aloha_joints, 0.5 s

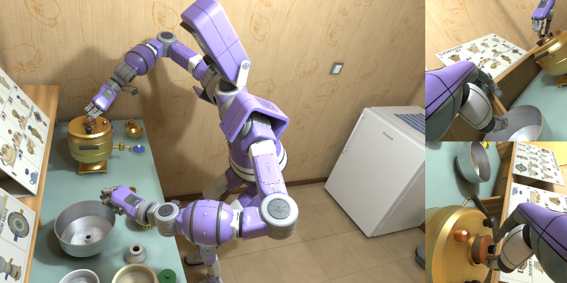R joints 142 63 -122 117 66 -29 -17, 565 -196 264, 62 -18 -76, 30 96 1, 15, tips 15 26 124, 15 68 125, 6 44 74, -10 40 65. L joints 46 78 -39 110 163 -16 -95, 509 233 201, 46 -45 -77, -54 54 -64, 34, tips 15 -23 124, 24 -71 125, 6 -71 125, -10 -40 66. Torso joints 419. Base. Camera 527 893 909, -35 -75 -56, -93 32 16
[0.808, 1.361, -0.681, 1.919, 2.842, -0.284, -1.651, 0.35, 0.015, -0.023, 0.124, 0.024, -0.071, 0.125, 0.006, -0.071, 0.125, -0.010, -0.040, 0.066, 2.472, 1.104, -2.125, 2.039, 1.146, -0.500, -0.289, 0.16, 0.015, 0.026, 0.124, 0.015, 0.068, 0.125, 0.006, 0.044, 0.074, -0.010, 0.040, 0.065, 0.419, 0.000, 0.000, 0.000]

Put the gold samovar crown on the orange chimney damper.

[0.809, 1.361, -0.682, 1.919, 2.842, -0.285, -1.651, 0.35, 0.015, -0.023, 0.124, 0.024, -0.071, 0.125, 0.007, -0.072, 0.125, -0.010, -0.040, 0.066, 2.552, 1.136, -2.091, 2.102, 1.235, -0.586, -0.319, 0.16, 0.015, 0.025, 0.124, 0.015, 0.068, 0.125, 0.006, 0.044, 0.074, -0.010, 0.040, 0.066, 0.419, 0.000, 0.000, 0.000]
